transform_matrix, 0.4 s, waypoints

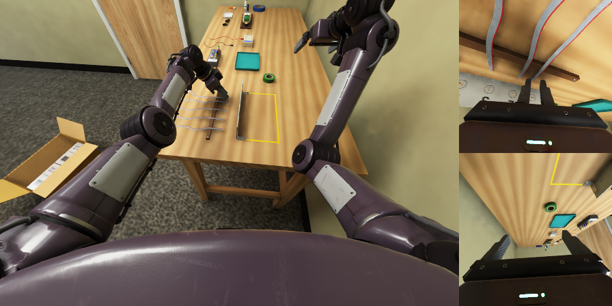R 713 -302 224, 71 0 -71, 0 100 0, 110. L 742 10 27, 12 -56 -82, 97 23 -1, 18. Camera 128 -2 468, 55 -1 -84, -1 -100 0
right matrix: -0.708 0.001 0.706 0.713 0.003 1.000 0.002 -0.302 -0.706 0.004 -0.708 0.224; gripper: 0.110
left matrix: -0.190 0.974 0.123 0.742 0.795 0.226 -0.564 0.010 -0.577 -0.009 -0.817 0.027; gripper: 0.018

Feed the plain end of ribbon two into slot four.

right matrix: -0.716 0.002 0.698 0.713 0.004 1.000 0.001 -0.302 -0.698 0.004 -0.716 0.224
left matrix: -0.192 0.974 0.124 0.744 0.795 0.228 -0.562 0.009 -0.576 -0.009 -0.817 0.017
